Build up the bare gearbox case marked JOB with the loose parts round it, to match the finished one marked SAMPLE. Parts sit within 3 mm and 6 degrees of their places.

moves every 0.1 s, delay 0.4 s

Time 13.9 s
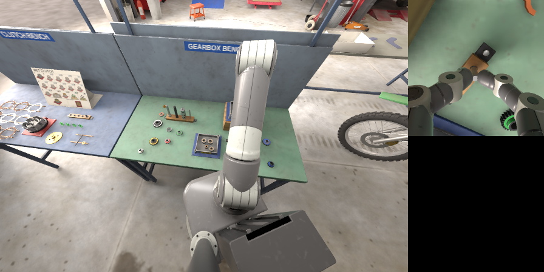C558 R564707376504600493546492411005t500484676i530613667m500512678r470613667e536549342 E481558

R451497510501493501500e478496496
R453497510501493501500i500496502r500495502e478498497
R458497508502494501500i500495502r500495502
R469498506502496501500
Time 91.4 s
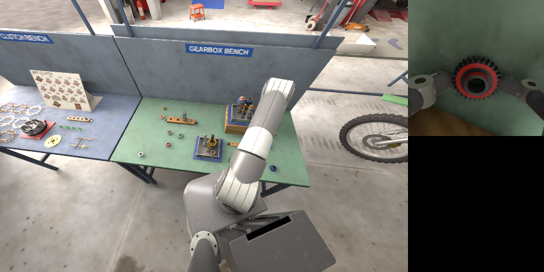C558 R619718416499600502536502407054t500460662i530625657m500536664r470625657e573587354 E481558

Rt500515501i500491507m500476492r500493506
Ri500492507r500492506
Rt500515496i500492506m500477488r500492506
Rt500516495m500477488r500492506
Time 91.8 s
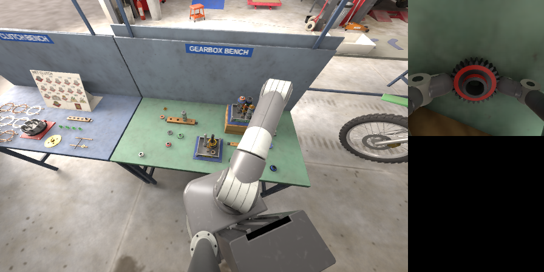C558 R620719416500600501535501406049t500462660i530624658m500534662r470624657e572588355 E481558

hold
R500512496i500492506r500492506
R500509496
R500505496
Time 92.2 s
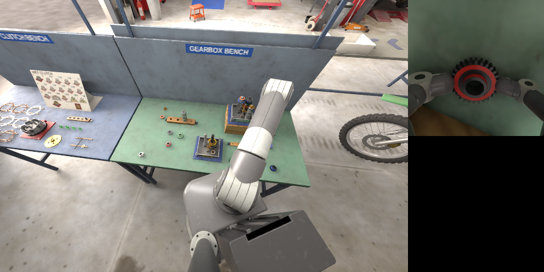C558 R620719416500600501536501407047t500462660i530619662m500532661r470619662e573588355 E481558

R499502497t500515497i500492506r500492506
R499497498
R498488496i500492505r500492505
R497478493501500501500t500516495m500478490r500492505e502476490
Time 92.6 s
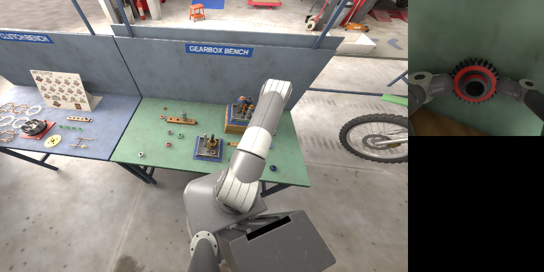C558 R620719415500600499535499406047t500463659i530616664m500533660r470616664e572589355 E481558

R495472481501499500500i500495503r500493504
R492471469t500517494i500494503r500493504
R489473460500498501500i500493504r500494503
R488474456
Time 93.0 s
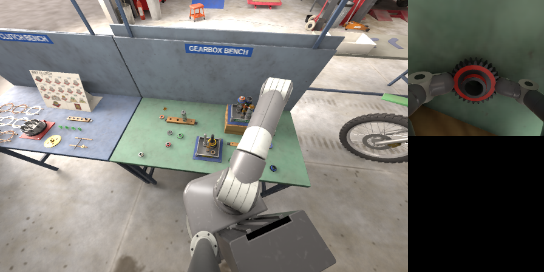C558 R619716413500600499536499407047t500462661i530608670m500532660r470608670e571583352 E481558

R488475454499498500500i500495502r500496502
R486476454499498500500m500479491r500496502
R484478455499498501500
R483480458499498501500i500497501
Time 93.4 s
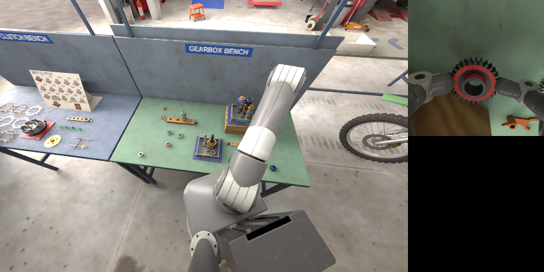C558 R615704399500600500538501407047t500462661i530601674m500532660r470600674e569563343 E481558

R476483469499498500500
R466486481499498500500e482478485
R455489490499498500500e478482489
R450491494499498500500
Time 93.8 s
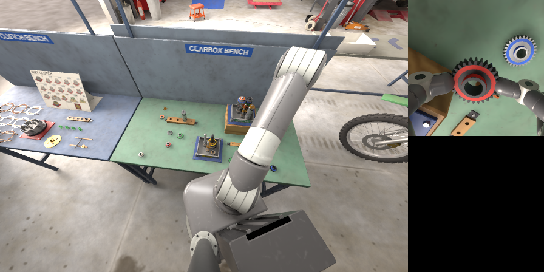C558 R608694380500600501540501409047t500462661i530597675m500532660r470597676e564547332 E481558

R448491495499498501500
R447491495499497501500
R447491495
R448491495499498500500
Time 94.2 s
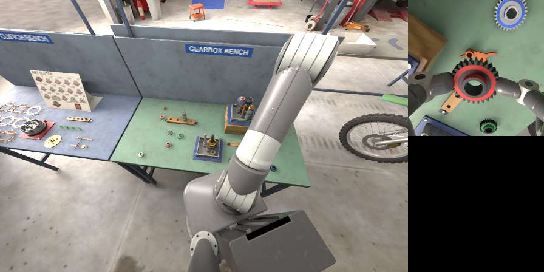C558 R592689372500600501543500410047t500462661i530595676m500532660r470596676e554538326 E481558

R448491495499498500500
R448491496500498501500e478490487
R448491496500497501500e480491486
R448491495e479493487
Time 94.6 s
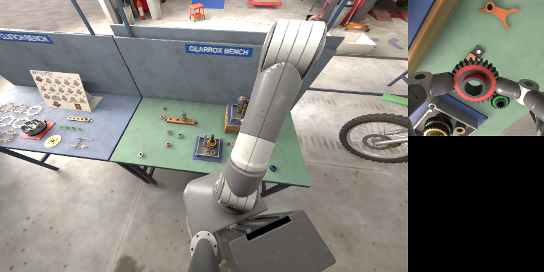C558 R569685370500600500546500411047t500462661i530595676m500532660r470596676e541532321 E481558

R447491495500498500500
R448491495500497500500
R452492496
R458493496499498501500
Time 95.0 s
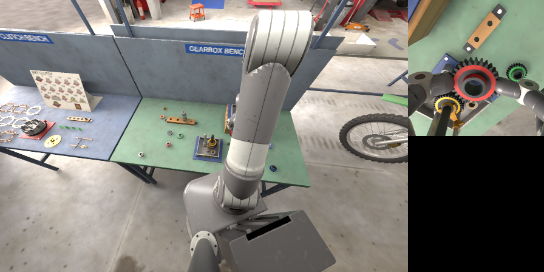C558 R545681368500600500549500413047t500462661i530595676m500532660r470596676e530528316 E481558

R468495497t500517492m500479492r500499500
R480496499500499501500
R491498499
R498499500
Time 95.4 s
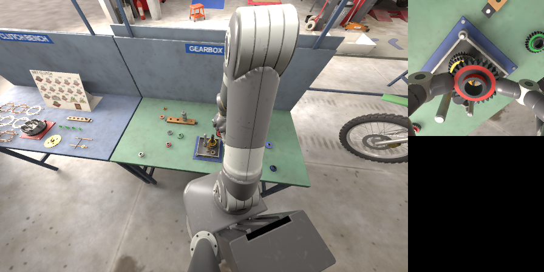C558 R524677366501600500552500415047t500462661i530595676m500532660r470596676e522526311 E481558

R500499500
hold
hold
hold
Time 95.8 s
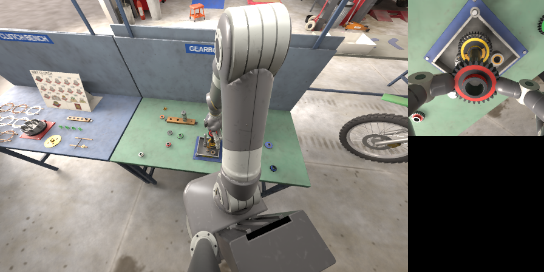C558 R516676365500600500553500415047t500463660i530595676m500533661r470595676e520526310 E481558

hold
R501499500
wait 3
R500504500501500501500
R500509500502500501500
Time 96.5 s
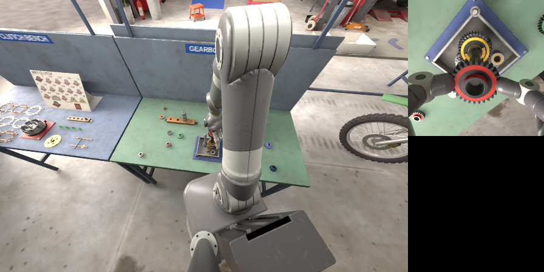C558 R516676365500600500553500415047t500463660i530595676m500533661r470595676e520526309 E481558

R501511500502500501500
R500511500
R499513500
R499516500
R500524500
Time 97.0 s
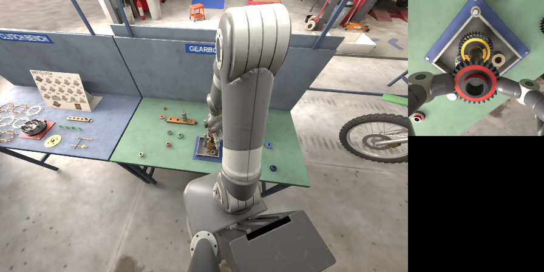C558 R516679365499600501553502415047t500463660i530595676m500533661r470595676e520527312 E481558

R500530500
R501530500
R500526500
R500518499
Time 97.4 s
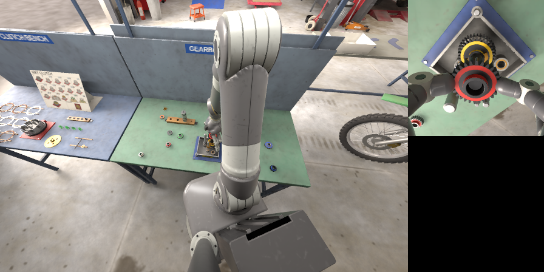C558 R516686366498600502553502415047t500463660i530595676m500533661r470595676e519531319 E481558

R501510499501500500500
R500504500
hold
hold
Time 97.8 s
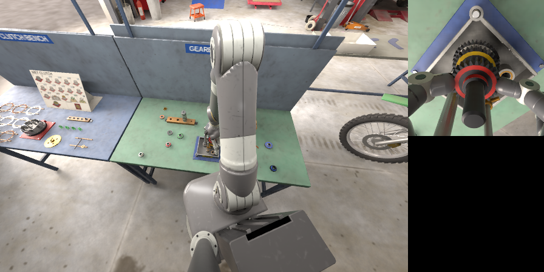C558 R516699366498600501553502415047t500463660i530595676m500533661r470595676e518538330 E481558

hold
Rt500512495m500483494r500499500
R500500499t500504499m500494499r500499500
R500499499t500499501m500500501r500501500
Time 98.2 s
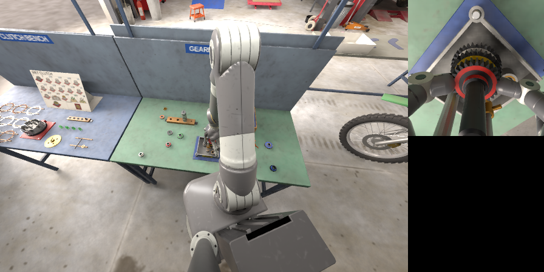C558 R516700366498600502553503415047t500464660i530595676m500534661r470595676e518538330 E481558

R500497500t500498503m500501500r500501500
R500490500t500498505m500503502e505493492
R500480500t500496508m500504504
R501465500t500497505i500514493m500506507r500514492
R500453500t500498501i500520489m500503505r500517491
R500446499499500500500t500498500i500520488r500517490
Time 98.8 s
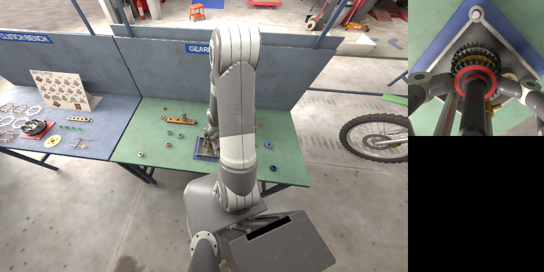C558 R516699366498600502553503415051t500461662i530595676m500536662r470596676e519537328 E481558

R500445499498500499500t500500499i500516489r500516489
R500445501i500511491r500512490
R500445501i500508494r500509492
R500446500498500499500r500504496
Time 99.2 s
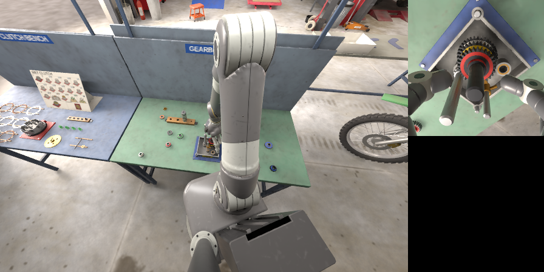C558 R516682366498600503553503415060t500458667i530609669m500541668r470609669e521526311 E481558

R500449500t500500499i500504496r500503497
R499461501i500502498r500503497
R499474501
R500487501r500503497
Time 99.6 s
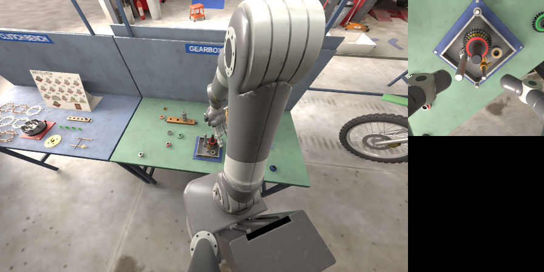C558 R516658365499600502553502415059t500458667i530622660m500540668r470619662e524520291 E481558

Rr500503497
hold
Rr500505496
hold
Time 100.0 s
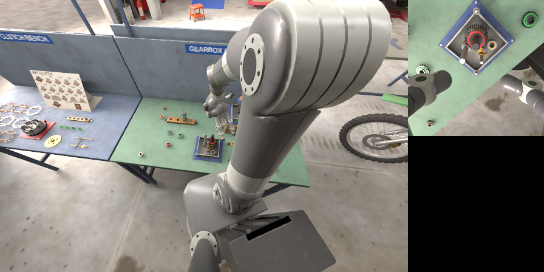C558 R516642366500600501553501415059t500458666i530625657m500540668r470617663e526518284 E481558

Rr500505496 B500500505
Rr500505496 B500500513
Rr500504496 B500500522
B500500530
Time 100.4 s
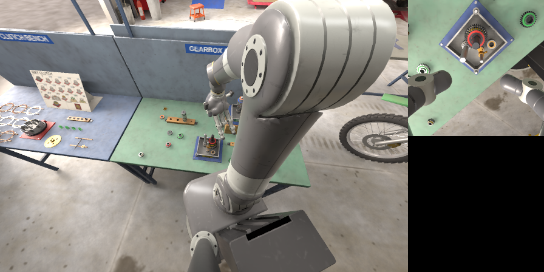C558 R516642366500600500553500415059t500458666i530625657m500540668r470617664e526518284 E481558

Rr500504496 B500500539
R499500500 B500500547
B500500554
B500500560
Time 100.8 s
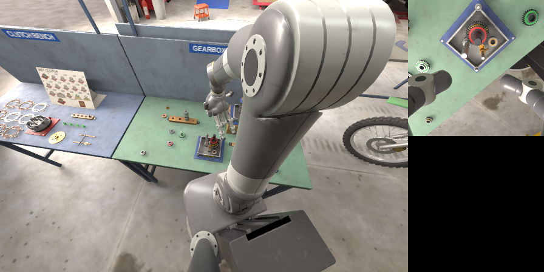C558 R516642366500600500553500415059t500458666i530625657m500540668r470621660e526518284 E481558

B500500565
B500500570
B500500575
R499499499 B500500578
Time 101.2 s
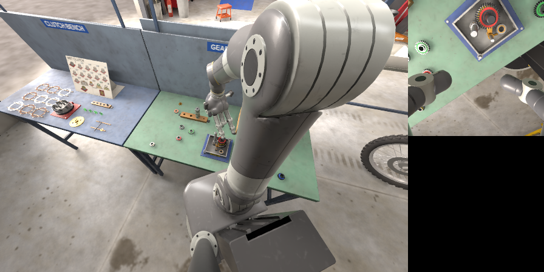C558 R516642366500600500553500415059t500458666i530625657m500540668r470621660e526518284 E481558

B500500579
R500500500500499500500 B500500580
B500500581
B500500580
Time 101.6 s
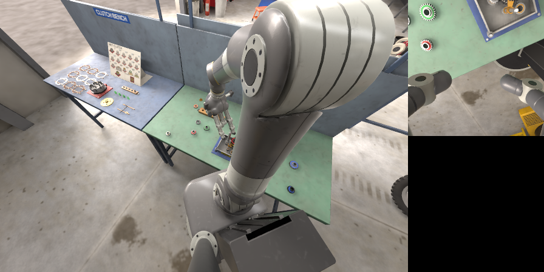C558 R516642366500600500553500415059t500458666i530625657m500540668r470621660e525518284 E481558

B500500577
B500500574
B500500571
B500500566
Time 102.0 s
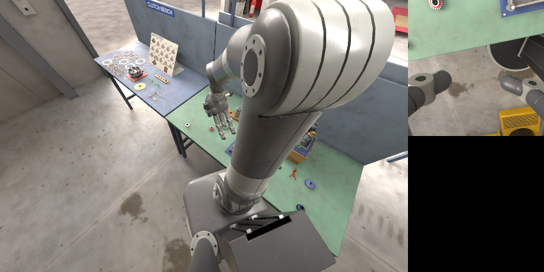C558 R515642366500600500554500416059t500458666i530625657m500540668r470621660e525518284 E481558

B500500560
B500500553
R501500500 B500500546
B500500538
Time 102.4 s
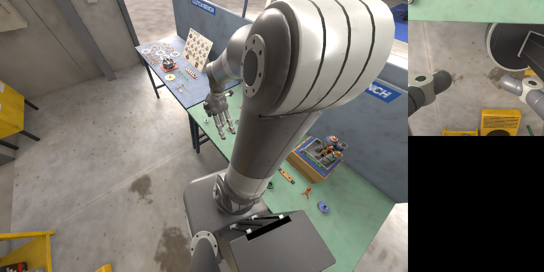C558 R515642366500600500554500416059t500458666i530625657m500540668r470621660e526518284 E481558

R501500500500501500500 B500500530
B500500521
B500500513
R501500500 B501500505
